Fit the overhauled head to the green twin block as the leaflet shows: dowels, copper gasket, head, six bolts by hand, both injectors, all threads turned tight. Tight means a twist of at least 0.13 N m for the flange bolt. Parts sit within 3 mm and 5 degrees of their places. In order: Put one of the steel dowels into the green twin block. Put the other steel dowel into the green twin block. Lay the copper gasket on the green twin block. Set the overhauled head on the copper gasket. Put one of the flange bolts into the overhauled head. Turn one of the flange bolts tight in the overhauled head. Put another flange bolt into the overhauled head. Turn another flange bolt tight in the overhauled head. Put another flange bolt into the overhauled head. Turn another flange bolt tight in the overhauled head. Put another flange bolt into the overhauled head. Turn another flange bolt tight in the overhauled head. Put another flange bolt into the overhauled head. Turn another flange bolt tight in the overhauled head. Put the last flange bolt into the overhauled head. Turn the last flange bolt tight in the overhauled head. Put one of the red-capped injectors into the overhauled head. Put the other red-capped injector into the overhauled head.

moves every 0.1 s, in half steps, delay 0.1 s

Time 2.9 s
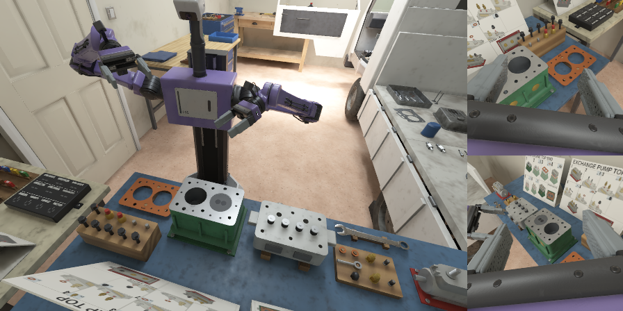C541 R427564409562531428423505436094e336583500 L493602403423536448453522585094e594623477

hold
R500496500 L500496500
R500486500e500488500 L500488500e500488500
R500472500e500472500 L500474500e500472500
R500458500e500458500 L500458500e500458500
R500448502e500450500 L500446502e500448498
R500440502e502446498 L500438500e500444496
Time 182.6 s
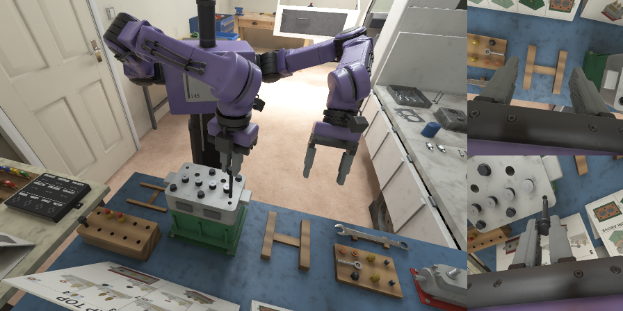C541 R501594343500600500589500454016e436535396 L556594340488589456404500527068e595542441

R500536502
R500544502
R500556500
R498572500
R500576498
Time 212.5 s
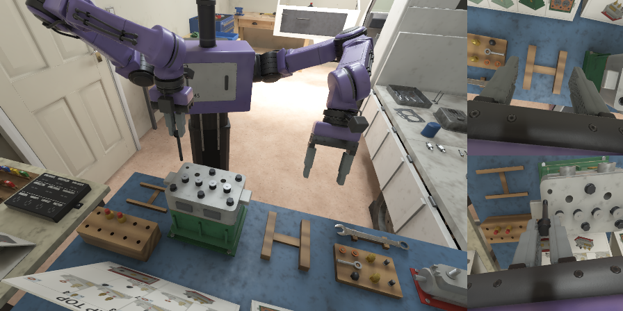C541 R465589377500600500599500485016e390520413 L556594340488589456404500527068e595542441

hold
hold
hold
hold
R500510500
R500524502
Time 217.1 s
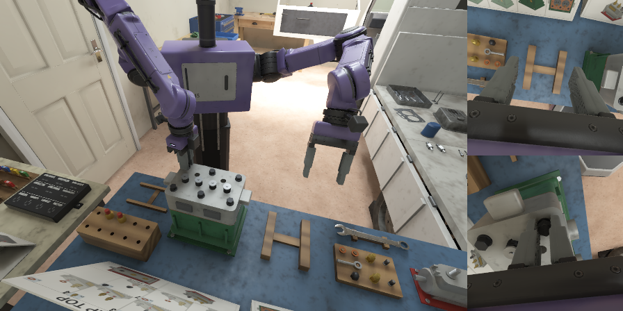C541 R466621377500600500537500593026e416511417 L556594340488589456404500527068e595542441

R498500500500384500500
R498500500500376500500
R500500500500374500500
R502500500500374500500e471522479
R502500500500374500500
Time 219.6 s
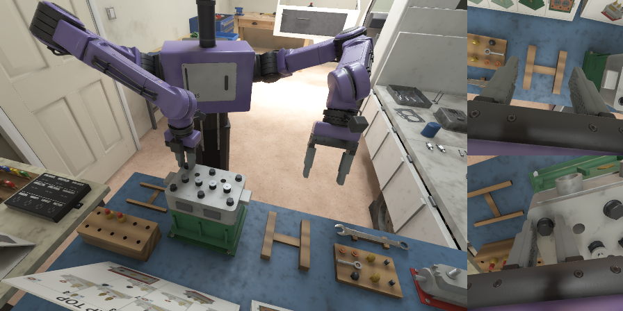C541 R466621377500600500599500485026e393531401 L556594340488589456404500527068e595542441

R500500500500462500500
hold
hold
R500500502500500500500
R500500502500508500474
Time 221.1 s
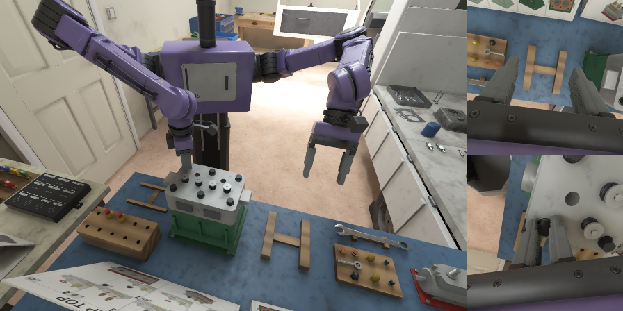C541 R466621377500600500504500400016e396527403 L556594340488589456404500527068e595542441

R498498500500626500500
R498498500500626500500
R500498500500626500500
R500498500500628500500e515482513
R500498500500626500500
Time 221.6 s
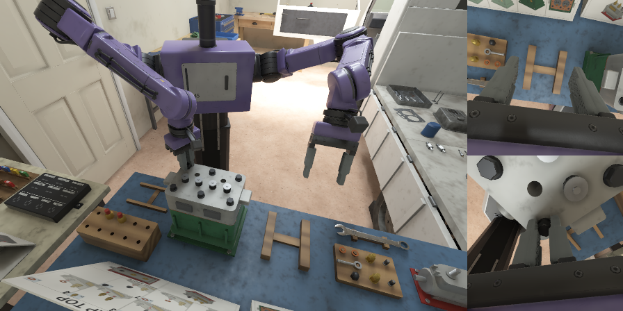C541 R466621377500600500417500444016e399524405 L556594340488589456404500527068e595542441

R500498500500626500500
R500498500500626500500e519478517
R500496500500626500500
R500496500500626500500
R500496500500626500500
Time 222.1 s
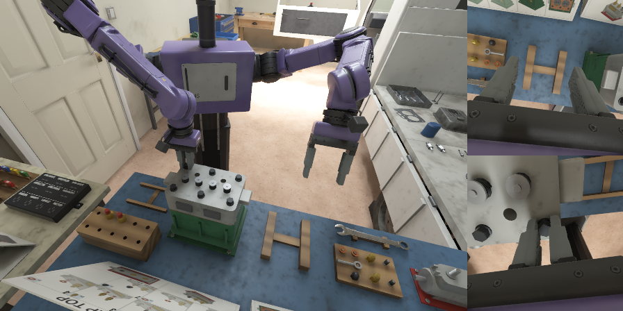C541 R466621377500600500405500530016e402520408 L556594340488589456404500527068e595542441

R500496500500626500500e529476521
R500496500500626500500
R500496500500626502500
R500496500500626502500
R500496500500626500500e539476530
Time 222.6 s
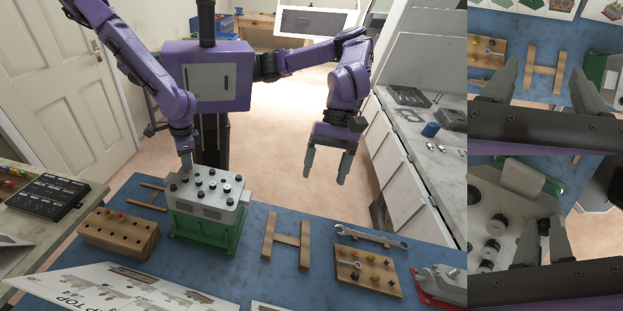C541 R466621377500600500485500599016e410514413 L556594340488589456404500527068e595542441

R500496500500618500500
R500496500500582500500
R500496500500532500510
R500496500500464500500
R498500502500414502500
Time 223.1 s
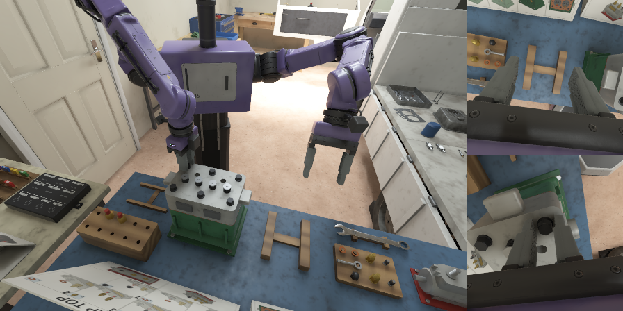C541 R466621377500600500532500595026e415512416 L556594340488589456404500527068e595542441

R498502502500382500500
R498500500500376500500e465520476
R500500500500374500500
R500500500500374500500
R500500500500374500500
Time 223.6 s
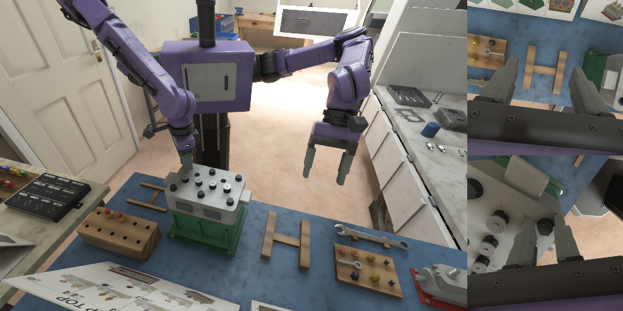C541 R466621377500600500440500580026e406517410 L556594340488589456404500527068e595542441

R500500500500374500500e475522481
R500500500500374500500
R500500500500374500500
R500500500500374500500
R500500500500374500500e482516489
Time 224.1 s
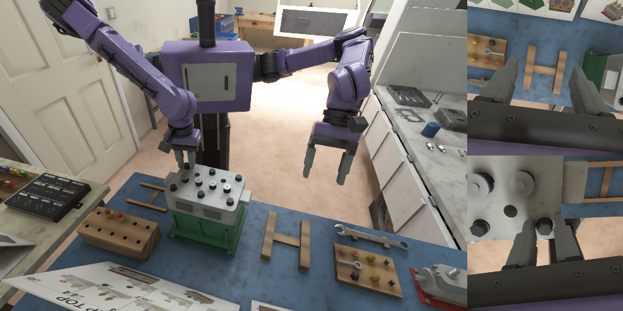C541 R466621377500600500400500492026e400522406 L556594340488589456404500527068e595542441

R500500500500374500500
R500500500500374500500
R500500500500374500500
R500500502500374498500e486512491
R500500502500374500500
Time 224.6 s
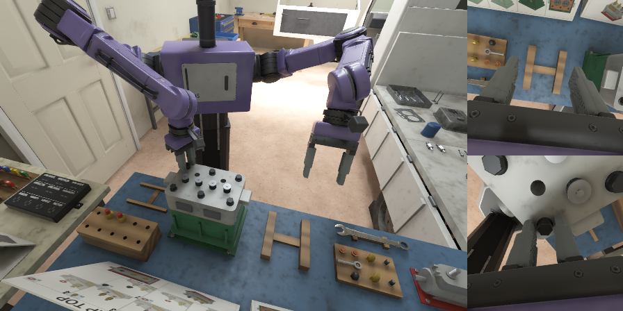C541 R466621377500600500453500412026e397526404 L556594340488589456404500527068e595542441

R500500500500374500500
R500500500500374500500
R500500500500374500500
R500500500500374500500
R500500500500374500500e494508496
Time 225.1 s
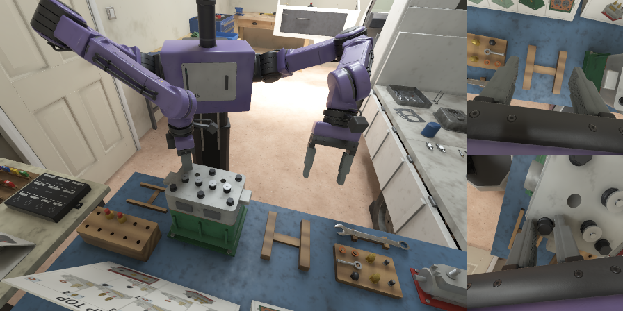C541 R466621377500600500550500413026e395529402 L556594340488589456404500527068e595542441

R500500500502376500500
R500500500500374500500
R500500500500374500500
R500498500500382500500
R498500500500420500500
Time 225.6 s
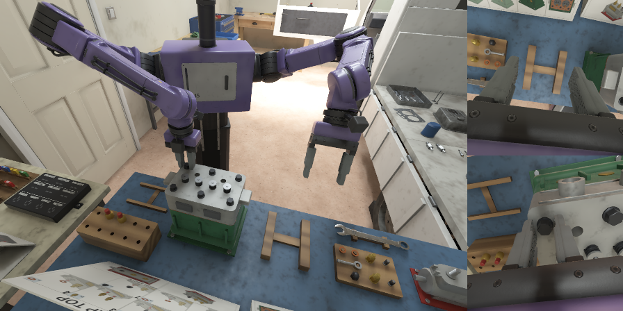C541 R466621377500600500599500485026e393531401 L556594340488589456404500527068e595542441

R500500500500462500500
R500500502500490500500
hold
hold
R500500500500546500474e508492504
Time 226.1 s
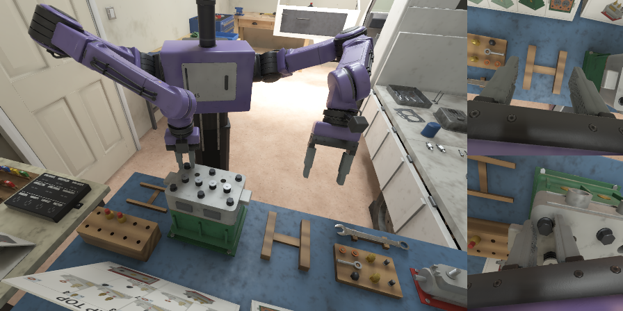C541 R466621377500600500599500512026e393532401 L556594340488589456404500527068e595542441

R500502500500590500500
R500502500500620500500
R500502500500626500500
R500502500500626500500
R500502500500626500500e510488506
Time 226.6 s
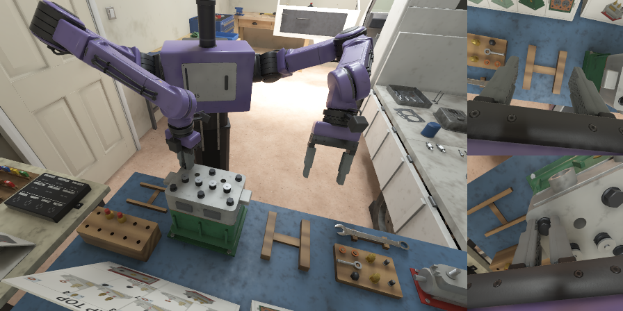C541 R466621377500600500574500433016e394530401 L556594340488589456404500527068e595542441

R498502500500626500500
R498502500500626500500
R498502500500626500500
R498502500500626500500e512486507
R498502500500626500500
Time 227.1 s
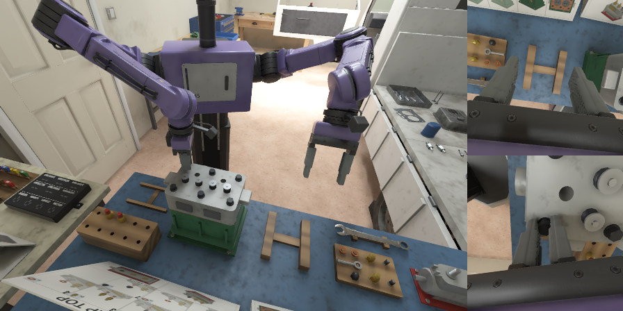C541 R466621377500600500483500401016e396527403 L556594340488589456404500527068e595542441

R498502500500626500500
R498502500500626500500e514484511
R498502500500626500500
R500502500500626500500
R500500500500626500500
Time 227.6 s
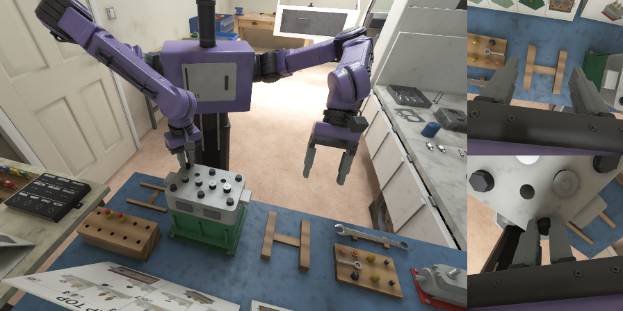C541 R466621377500600500412500452016e398524405 L556594340488589456404500527068e595542441

R500500500500626500500e521480515
R500500500500626500500
R500500502500626500500
R500500502500626500500e525478517
R500500500500626500500
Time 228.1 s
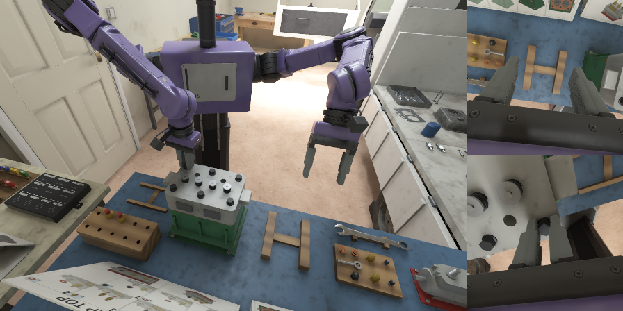C541 R466621377500600500418500557016e404519409 L556594340488589456404500527068e595542441

R500500500500626500500
R500500500500626500500e533476521
R500500500500626500500
R500500500500626500500
R500500500500618500500
